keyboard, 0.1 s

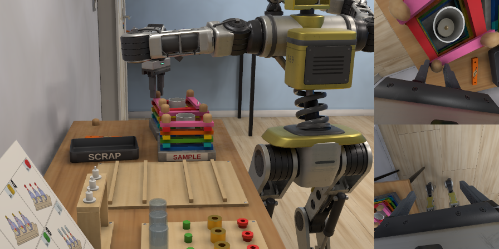R 323 266 1922, 0 100 0, 98 0 19, 110. L -103 388 1729, 0 100 0, -50 0 -86, 35. Base. Camera 509, 0 28 96, 100 -1 0

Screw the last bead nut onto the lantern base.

L> r6
